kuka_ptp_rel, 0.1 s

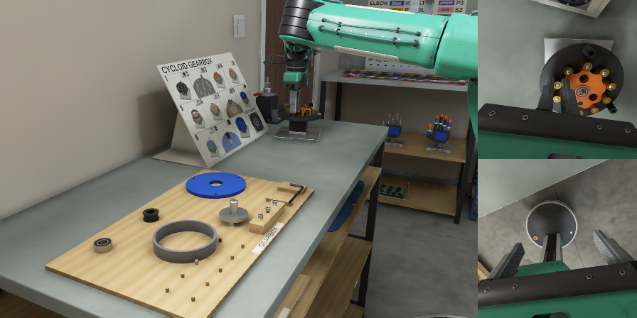R joints 142 42 -100 125 -44 89 -100, 346 -139 377, 0 1 -100, 0 -100 -1, 110. L joints 98 6 -106 68 -77 79 -106, 671 -31 103, 0 0 -100, 25 -97 0, 11. Torso joints 619. Base. Camera -23 1126 403, 59 -74 -33, -78 -62 0

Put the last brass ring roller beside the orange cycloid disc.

L: GRIP(26.2)
